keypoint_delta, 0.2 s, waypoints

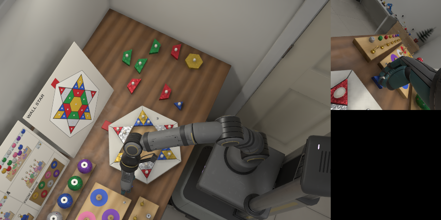R 15 1430 245, 0 100 0, -27 0 -96, 4, tips 13 30 104, 20 45 105, 5 47 105. Base. Camera 1461, 10 93 36, 99 -11 0

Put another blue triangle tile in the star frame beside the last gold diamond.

R500498500498500496501500504t501507498i499497499m500496498 B500500500
